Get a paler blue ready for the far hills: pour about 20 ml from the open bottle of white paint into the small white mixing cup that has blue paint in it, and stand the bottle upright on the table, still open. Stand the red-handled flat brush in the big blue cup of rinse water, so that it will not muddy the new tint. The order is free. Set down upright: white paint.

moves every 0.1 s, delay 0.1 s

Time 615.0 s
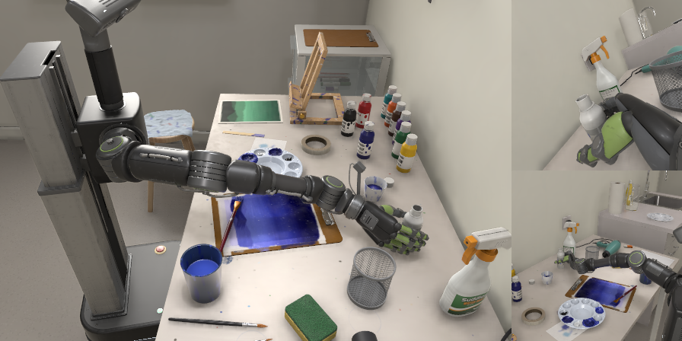C537 R590667418592535515518496402073t516505613i525594611m507595615r489594612l471592594e469632428

R499481501e500484500
R499477502e500480500
R499473500e500476499
R499472501e500475499
R499473501e500475500
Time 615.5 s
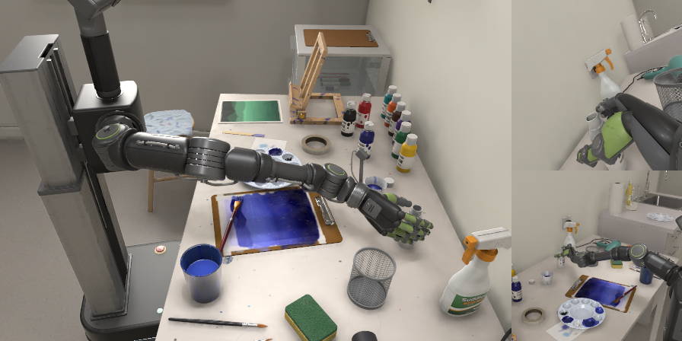C537 R590655418592535515518496402073t516505613i525594611m507595615r489594612l471592594e469621428

R499474501e500476500
R499474501e500476500
R499475500e500477500
R499476500e500477500
R499476501e500477500
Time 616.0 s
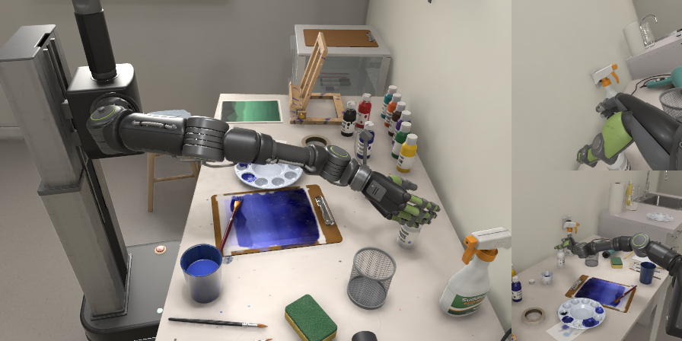C537 R590643418592535515518496402073t516505613i525594611m507595615r489594612l471592594e469608428

R499475501e500476500
R498475501e500476500
R498476501e500478500
R499480501e500481500
R499479501e500480500
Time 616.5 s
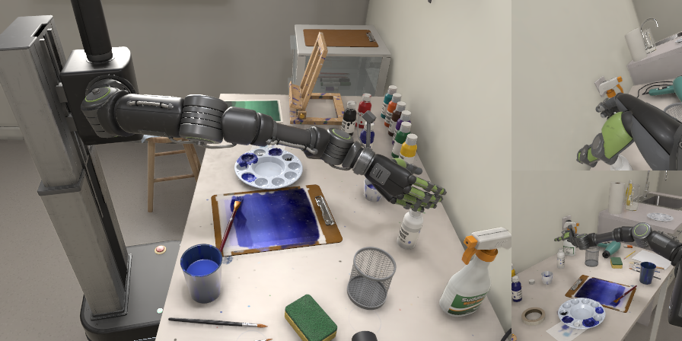C537 R589631418592535515518496402073t516505613i525594611m507595615r489594612l471592594e469597428

R499477501e500478500
R499474500e500476500
R499475500e500477500
R499476501e500477500
R499475501e500476500
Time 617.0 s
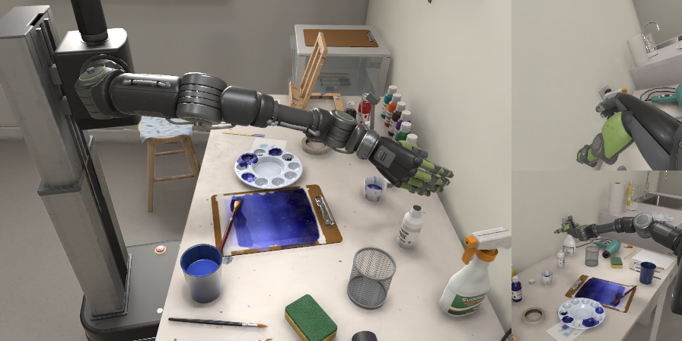C537 R590619418592535515518496402073t516505613i525594611m507595615r489594612l471592594e469585428

R499473501e500475500
R498474501e500476500
R498477501e500478500
R499479501e500480500
R499477501e500478500
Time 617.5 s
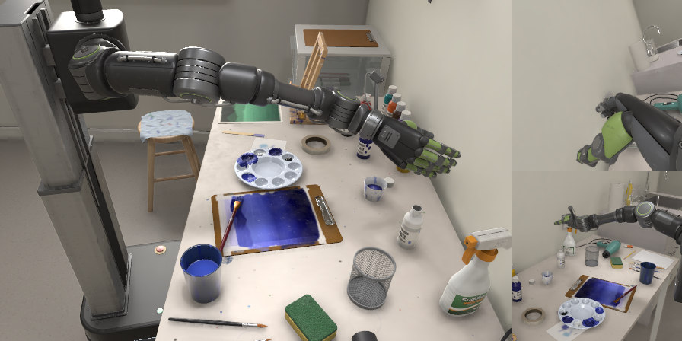C537 R590608418592535515518496402073t516505613i525594611m507595615r489594612l471592594e469573428

R499475500e500477500
R498476501e500477500
R498480501e500480500
R499484501e501484501
R499489500e501488502
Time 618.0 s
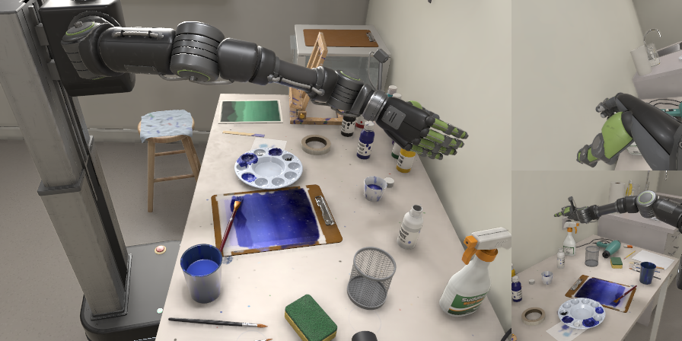C537 R589597418592535515518496402073t516505613i525594611m507595615r489594612l471592594e469562428

R499494501e500494501
hold
hold
hold
hold
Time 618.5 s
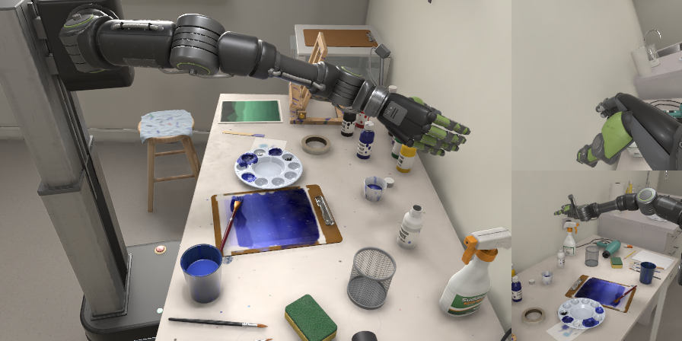C537 R590596418592535515518496402073t516505613i525594611m507595615r489594612l471592594e469561428

hold
Rt500499500i498501500m499493499r500499500
Rt500497500i496503499m499475492r499481499l500492503
Rt500494500i494505498m499462476r498460486l501470501
Rt500494500i494504498m500465464r499456462l503454484
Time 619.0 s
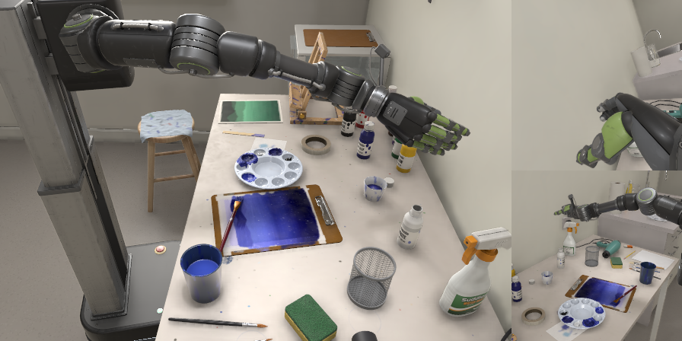C537 R590596418592535515518496402064t516502613i521595611m506569606r487573610l472580597e469560428

Rm500481468r501473456l502462466
Rm500494483l502482467
Rm500499494r500501487l500497481
Rr500501495l500501492
R498499501t500503500i499496501m501500496l500501496
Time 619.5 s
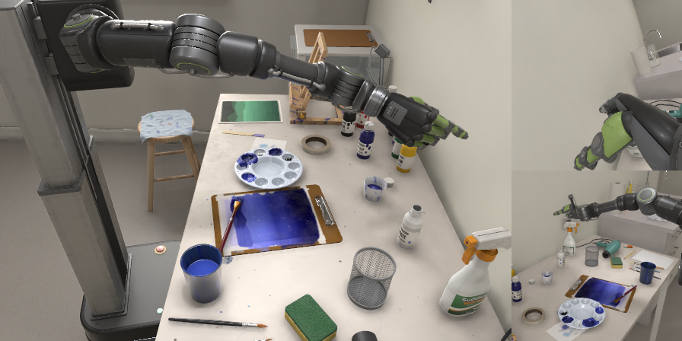C537 R590596418592535515518496402060t516498613i517598610m506550574r488546565l474543561e469560428

R495501502499498501500t500508499i499493499
R489503504497497503500t501511495i501489491
R481507506494494506500t501511490i502490488
R473512509493492508500t502513486i502491489
R466518511491489510500t502511488i502491494
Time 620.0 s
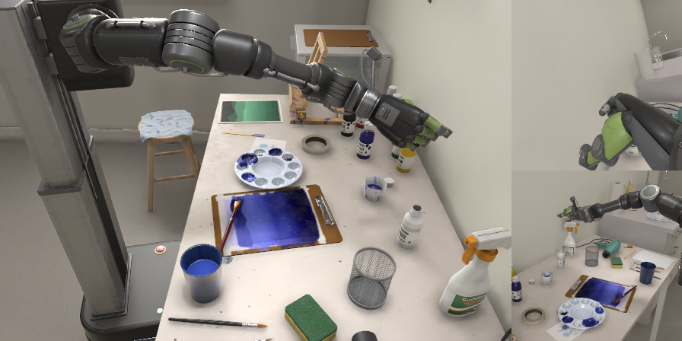C537 R583600420588543519526491404036t517514605i519582600m507550571r488547564l474544558e465556421

R462521512490488511500t501510493i501490498
R459523512489487512500t500509497i500495499
R458525512489487512500t500505499i500495500
R457527511489487512500
R455528510489487512500t500501500
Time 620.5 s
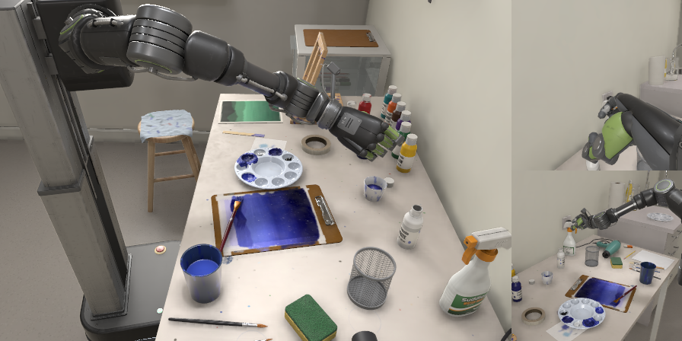C537 R562613426572564527549481415019t518526597i520572598m507550571r488547564l474544558e455552409

R455529509489487512500t500502500i500499500e477503478
R454530508490488512500t500503500
R454531507490488512500t500500499i500499500
R454531506489488512500t500502499i500497499m500500499r500500499l500500499
R454531505489488512500t500502500i500499500m499500500r500499500
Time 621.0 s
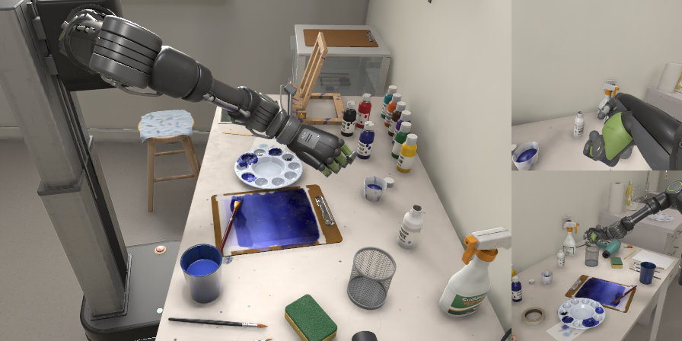C537 R538629430551582527570479432016t518528597i520570597m507550571r488547563l474544558e444554399

R454531504490488511500t500502500i500499500
R454532503491489511500i500501500
R453532502491489511500i500501500l500500501
R454531501490489511500r500501500
R454532500490489511500
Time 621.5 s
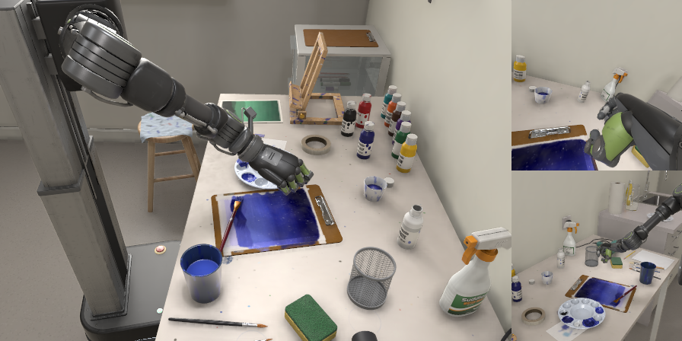C537 R514646431529594519586484451014t519530597i520571597m506550571r488546564l474544558e438553396

R454532499491490510500
R454532499491490510500e501501500
R453531498491489510500e500505499
R455530497491490510500
R459527497492491509500
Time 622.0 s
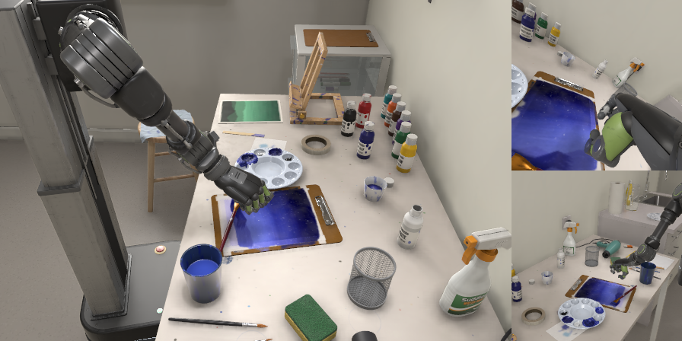C537 R489662429509599507595493470014t519530597i520571597m506550571r488547564l474544558e438555396

R465524497493492508500
R476517499495495506500
R485510499497497504500
R493504500
hold
